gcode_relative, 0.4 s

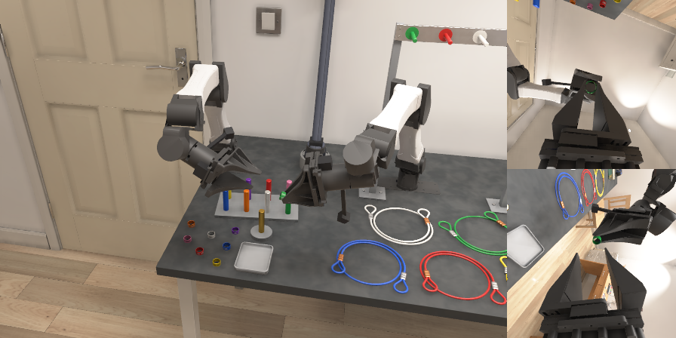R 478 -122 233, 17 89 -42, 0 43 90, 44. L 502 -35 207, 0 -97 -24, 100 2 -8, 19. Camera 1351 49 797, -84 -16 -52, -19 98 0

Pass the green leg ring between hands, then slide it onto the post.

T1 G91 G1 X-63.0 Y-26.9 Z-24.4 A-14.6 B0.4 C0.5 S44.0
T2 G91 G1 X-12.2 Y9.1 Z-9.9 A4.6 B13.7 C5.8 S15.0
